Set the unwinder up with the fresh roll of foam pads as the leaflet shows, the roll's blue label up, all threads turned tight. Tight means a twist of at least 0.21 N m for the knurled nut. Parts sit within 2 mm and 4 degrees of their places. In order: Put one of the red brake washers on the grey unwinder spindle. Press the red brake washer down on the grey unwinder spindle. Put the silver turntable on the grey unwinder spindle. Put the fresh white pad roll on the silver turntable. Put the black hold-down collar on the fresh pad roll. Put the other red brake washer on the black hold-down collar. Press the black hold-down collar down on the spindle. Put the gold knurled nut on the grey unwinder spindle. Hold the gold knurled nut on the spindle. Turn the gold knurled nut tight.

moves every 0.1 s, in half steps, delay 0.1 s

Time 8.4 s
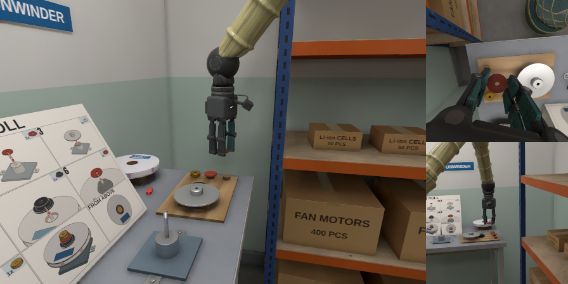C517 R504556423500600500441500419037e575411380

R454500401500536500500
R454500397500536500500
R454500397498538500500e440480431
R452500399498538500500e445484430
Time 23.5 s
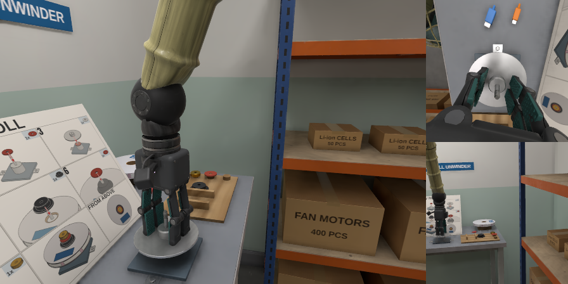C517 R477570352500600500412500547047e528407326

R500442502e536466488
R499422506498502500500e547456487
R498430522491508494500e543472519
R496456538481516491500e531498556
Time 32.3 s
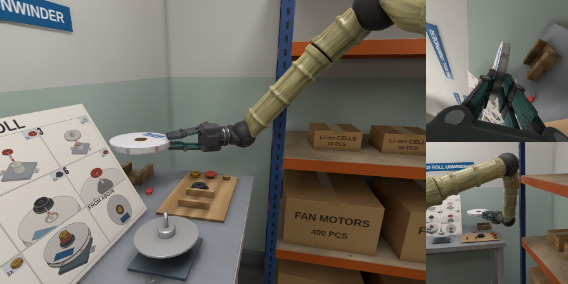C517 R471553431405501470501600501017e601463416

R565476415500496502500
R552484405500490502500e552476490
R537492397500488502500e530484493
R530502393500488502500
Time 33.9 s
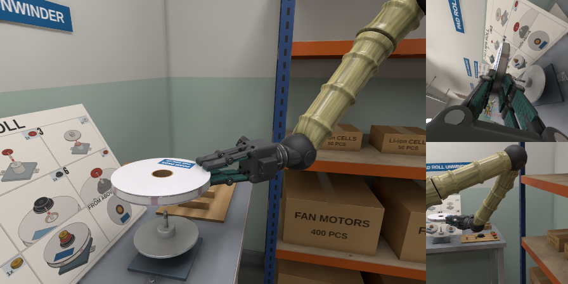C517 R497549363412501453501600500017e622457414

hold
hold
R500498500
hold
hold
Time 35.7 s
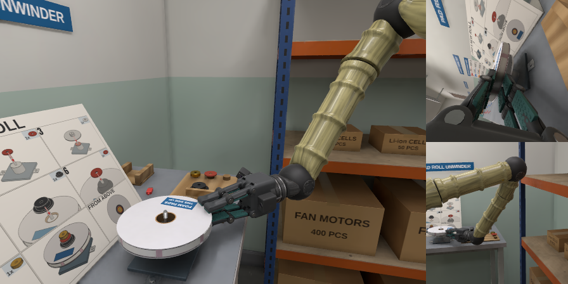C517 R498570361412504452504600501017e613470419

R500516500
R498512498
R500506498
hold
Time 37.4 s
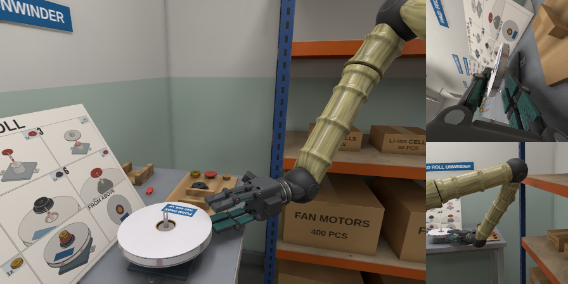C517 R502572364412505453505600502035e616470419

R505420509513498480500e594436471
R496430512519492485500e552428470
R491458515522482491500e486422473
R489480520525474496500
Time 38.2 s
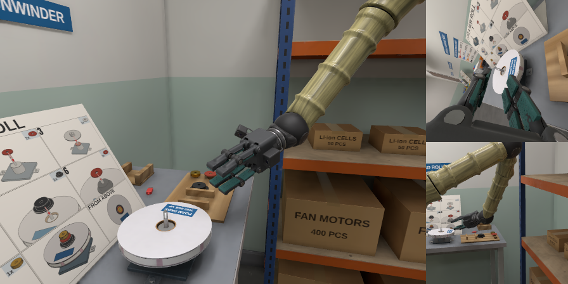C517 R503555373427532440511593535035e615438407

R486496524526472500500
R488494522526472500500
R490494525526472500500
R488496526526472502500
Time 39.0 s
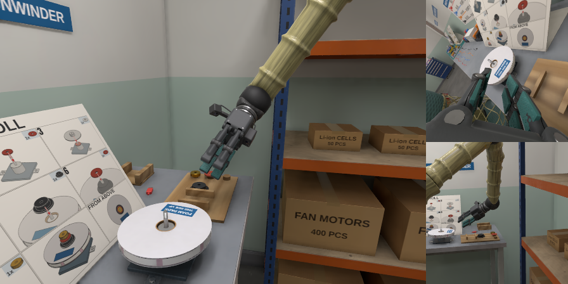C517 R499553384453555431489574566035e594425397

R490502525526472500500
R490502527526472500500
R491504527526472500503
R491506527526472500500
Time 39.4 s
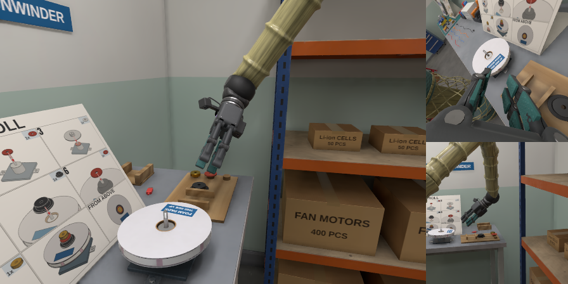C517 R497553390467568434473560575035e583421391

R491508527524472502506
R488510526526472502500
R487514528526472500500
R490514527526472500500
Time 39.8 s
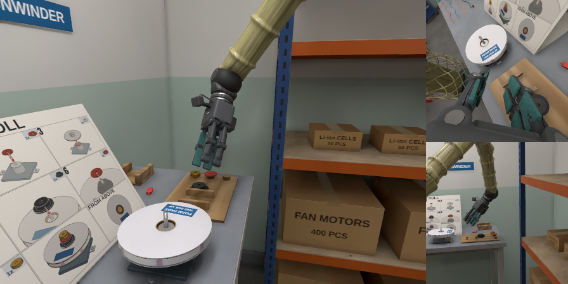C517 R495555396479579443456545578041e574419386

R490516527526474500505
R491516529526474500500
R489516529526472502500
R489516529526472502500
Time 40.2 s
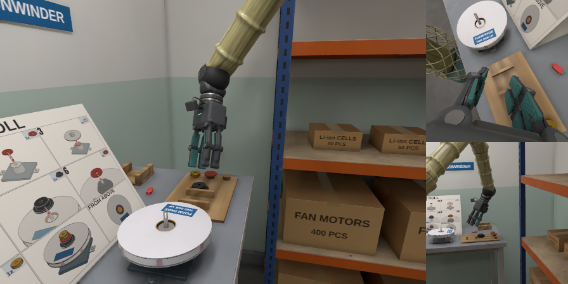C517 R493559403490589456440530574046e565418381

R490516527528472501505
R490516527528472501500
R489514529526472500500
R491516529526472500500e473500479
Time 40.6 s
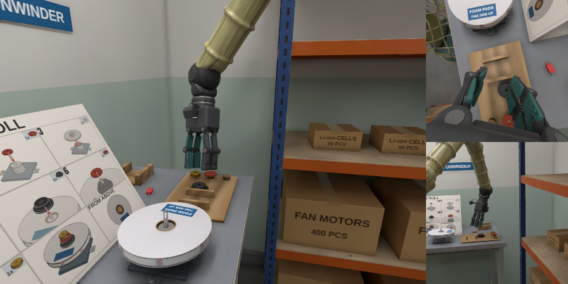C517 R491562409497596472425516564051e557417376

R489516529526472502505e471500477
R490514527524474502500e470498475
R490512523524478502500e470498475
R491510517518484501500e477498480
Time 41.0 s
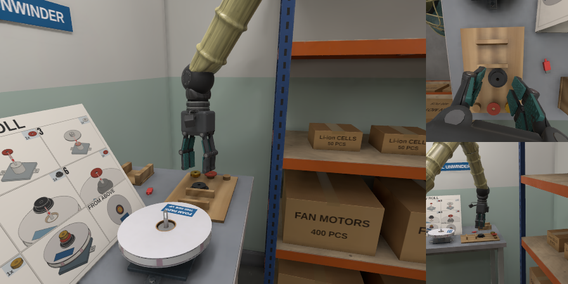C517 R488565416500600490413505549056e551418372

R496506512512488500500
R499504506
hold
hold
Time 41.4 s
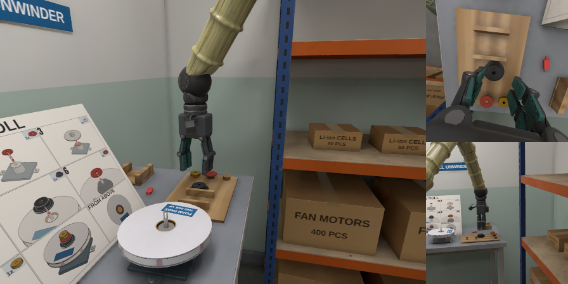C517 R487567418500600499409500540056e547418369

hold
hold
hold
R502498500
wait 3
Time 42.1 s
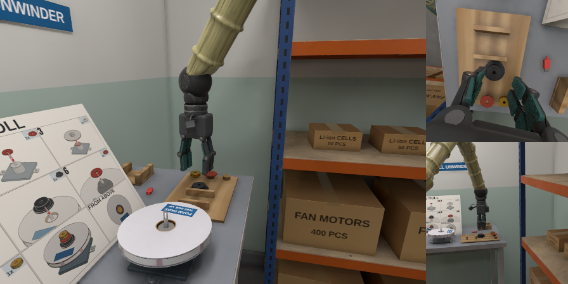C517 R487567418500600499409500541056e547417369

R500504498500496500500
R503510496500492500500
R505520493502484500500
R506526491502478500500
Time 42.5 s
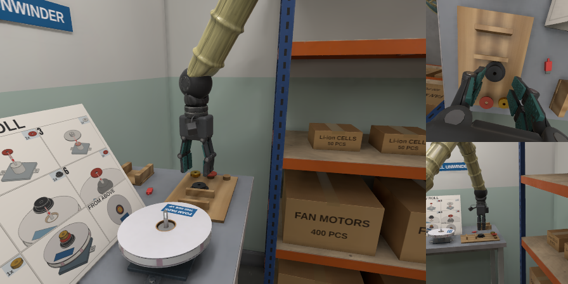C517 R488569418500600500407500537056e547418369

R506528491500476500500
R505524493500480500500
R503522494500488500500
R501522494
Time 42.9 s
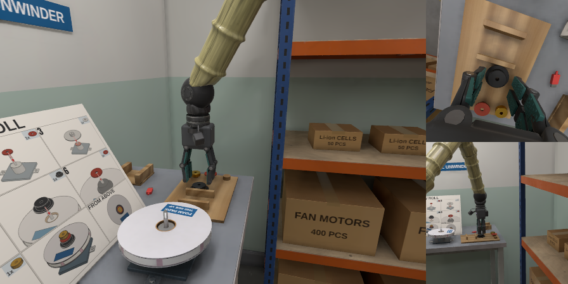C517 R489575416500600500402500521056e547421372

R500522498
R500518500
R500510500
hold
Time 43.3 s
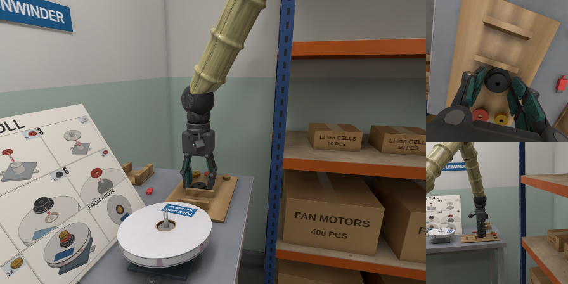C517 R489579416500600500402500521056e546423373

hold
R498498500500500500473
hold
hold
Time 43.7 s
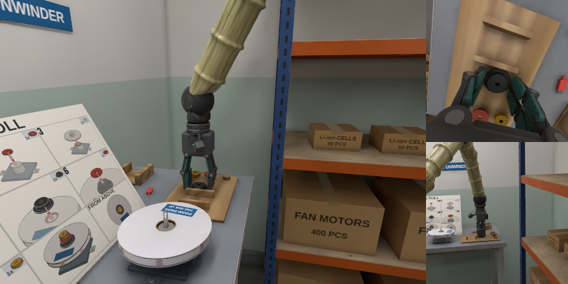C517 R489579416500600500402500521049e546424374

R500500498
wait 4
R502500500
hold
hold
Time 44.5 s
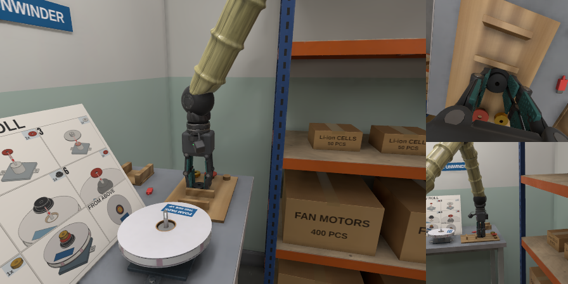C517 R489579416500600500402500521037e546424374

R502502500
hold
R502500500
R502490500
R500476500
R498452500
R498430498e530458481
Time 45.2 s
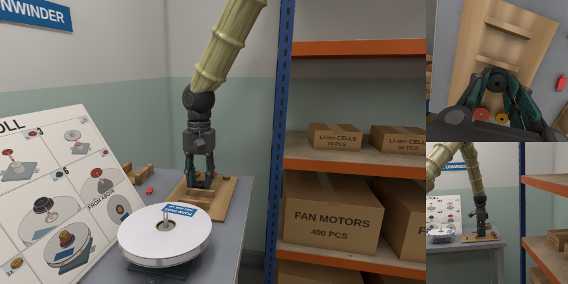C517 R489577416500600500402500521037e547422373

R497412491e535448473
R497408481e532446465
R491428454e518450454
R486452427500498498500e501458445
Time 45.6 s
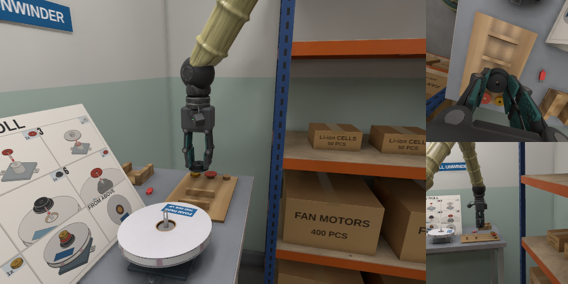C517 R489559414499600500402499521037e553411367

R484478410
R481494404
R482502402
R482502402
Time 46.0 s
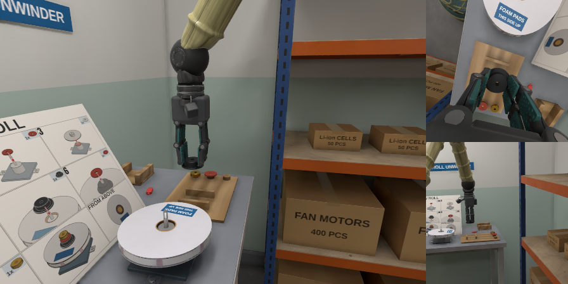C517 R486553396500600501402500520037e551404354

R482502400498498500500
R482500402
R484502410
R486502423e486492463
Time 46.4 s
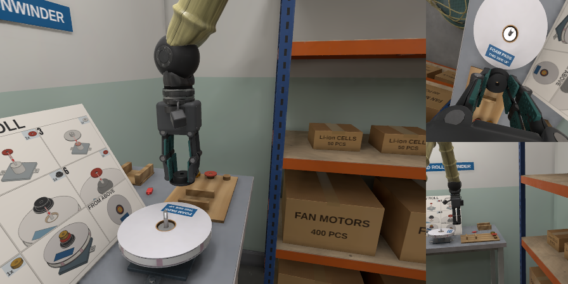C517 R481553375500600501402500519037e546400341

R489500445
R493500466
hold
R499500496
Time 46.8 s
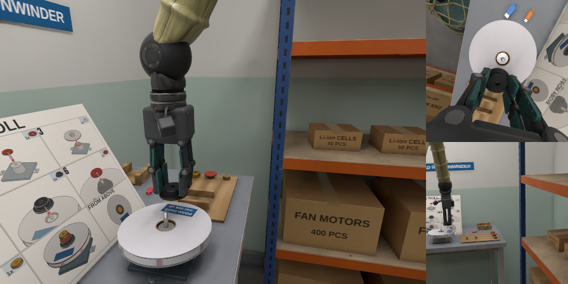C517 R479554362500600500402500519037e543398334

R500500500
hold
hold
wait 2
R500500490
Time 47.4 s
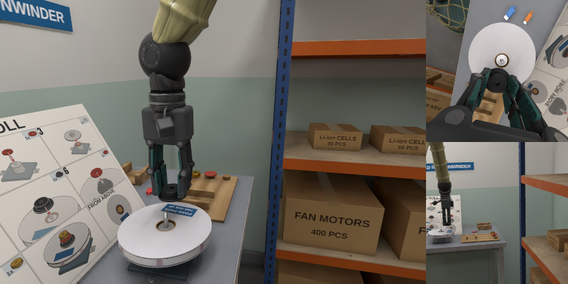C517 R479554362500600500402500519037e543398334

R498502477
R492502462
R489504454
R493508466
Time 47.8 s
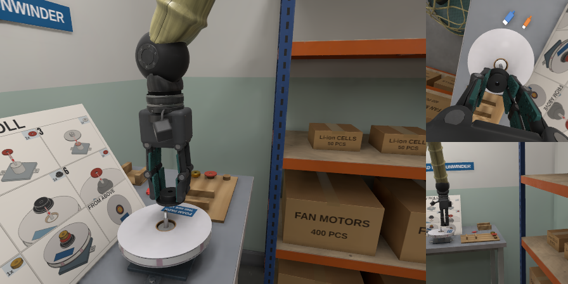C517 R478554357500600500402500519037e542398331

R497510483
R499512496
R500514498
R500514498
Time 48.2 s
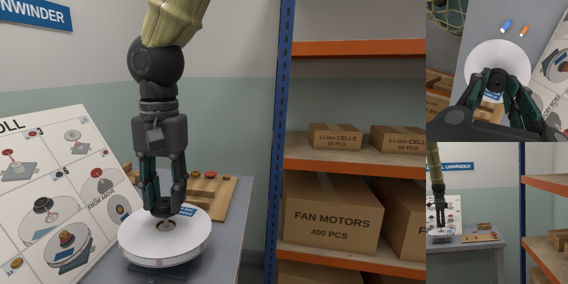C517 R477557353500600500402500519037e539399328

R500514500
hold
hold
hold
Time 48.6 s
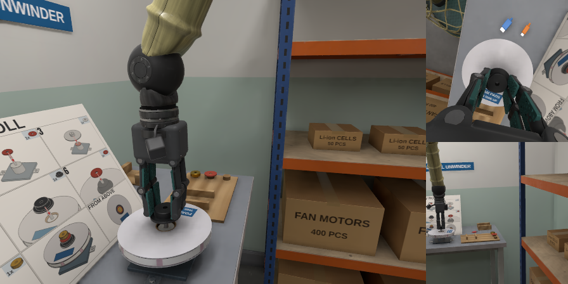C517 R477559353500600500402500519037e537400329

R502508500
R502518500
R500524502
R500524502
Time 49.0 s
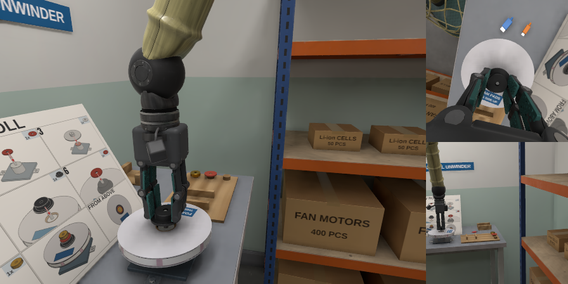C517 R477561352500600500402500519037e536402330

R502522500
R502516500
hold
hold
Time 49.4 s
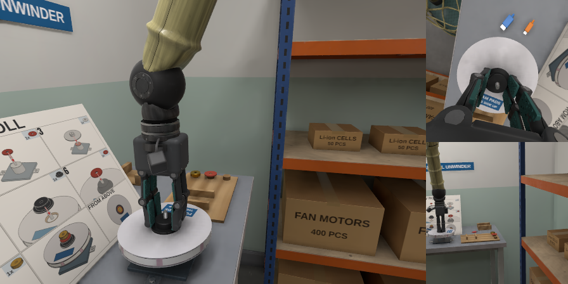C517 R477564352500600500402500519037e534403330

R500508502500500500519
hold
hold
hold
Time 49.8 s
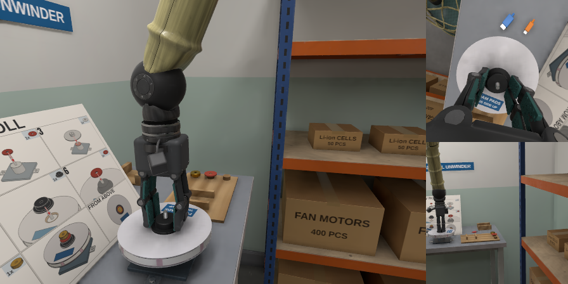C517 R477565353500600500402500519053e534404331

hold
R500498498
hold
hold
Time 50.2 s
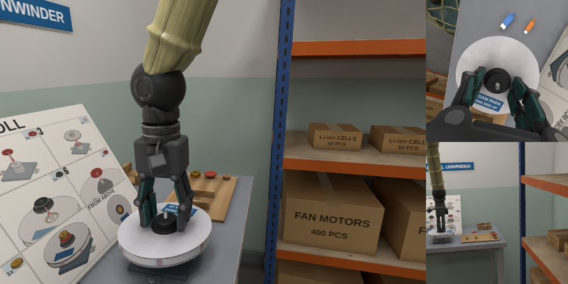C517 R477566353500600500402500519056e534404331

R500486498
R500470500
R502452511500502500500e533474497
R506446525500508500500e538472500
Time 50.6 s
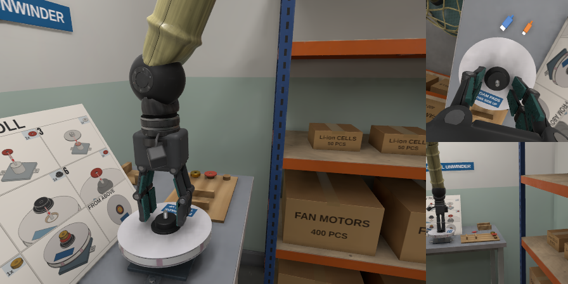C517 R477561353500600500402500519056e535402330

R512464549500522500500e527484509
R516490565500532498500e509502520
R516508578500536498500
R515514582500538500500
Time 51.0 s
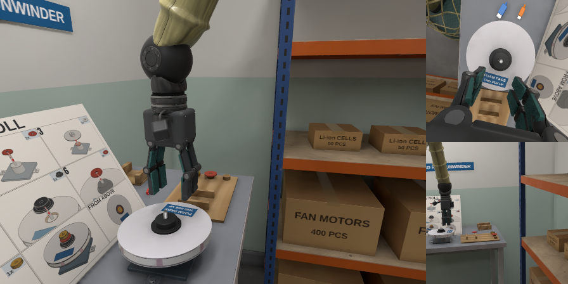C517 R480556366500600500408500540056e541399333

R519514582500538500500
R521512583500538500500
R518512584502538500500
R518514584502538500500
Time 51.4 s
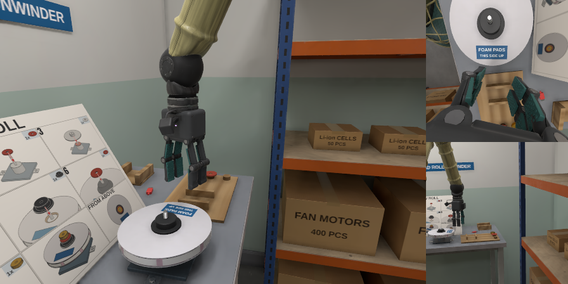C517 R484558382500600499421500562056e540402339

R517514580502538500500
R517512580502538500500
R519512582500538500500e496524536
R519514582500538500500e495526540
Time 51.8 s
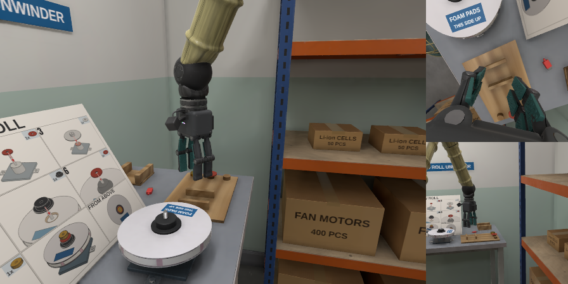C517 R488561400500600500442500582056e539407346

R519514582502538498500e492528535
R517514582502536498500e491530531
R517512580500536500500
R517512582500538500500
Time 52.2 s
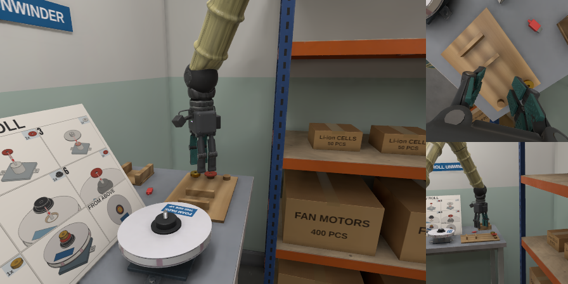C517 R493564420500600499471501596056e538415357

R518512578502536500500
R515512567502530500500
R511508546502522500500
R508504528502514500500
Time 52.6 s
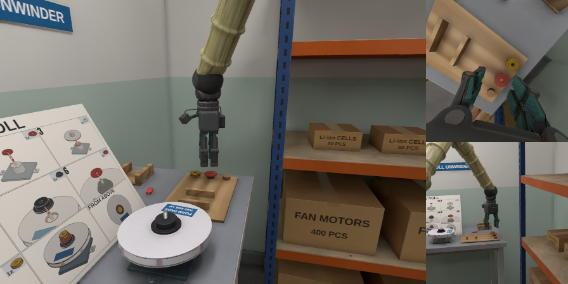C517 R496567434500600499492501600056e536421362

R504500513
hold
hold
R498500498500500500500
hold
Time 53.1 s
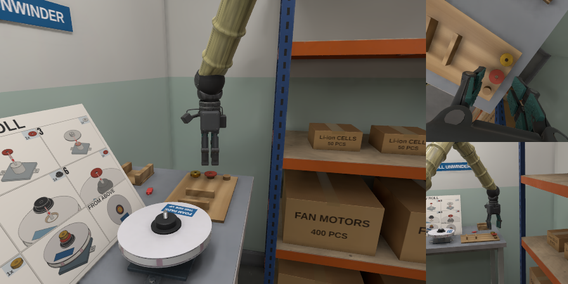C517 R496567437500600500496500600056e536422363

hold
R498498500
hold
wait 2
R502512500
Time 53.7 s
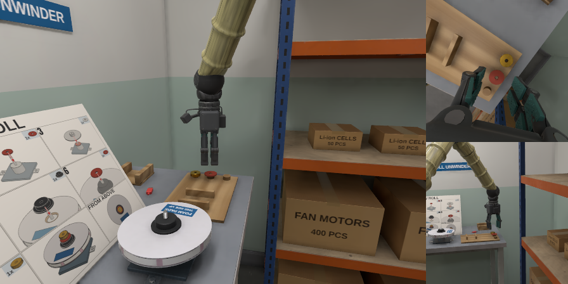C517 R496567437500600500496500600056e536422363

R504526501
R504538501
R504544499
R504538499
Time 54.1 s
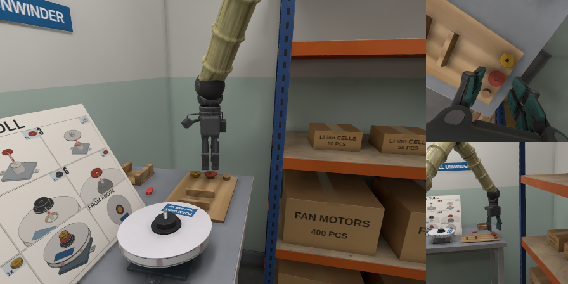C517 R497573437500600500496500600056e534427366

R502526500
R502514500
hold
hold
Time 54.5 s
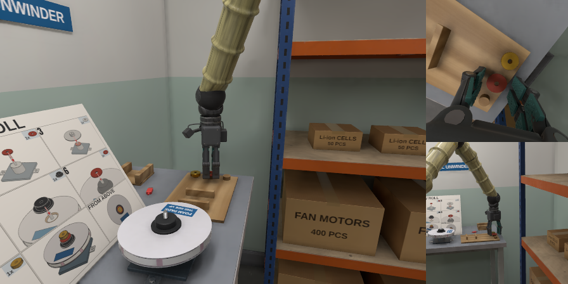C517 R497578437500600500496500600056e534429368

R500498500500500500473
hold
hold
hold
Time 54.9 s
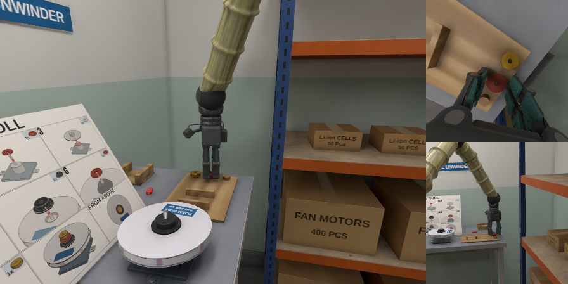C517 R497578437500600500496500600038e534429368

hold
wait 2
R498486498
R498468498
R502440500
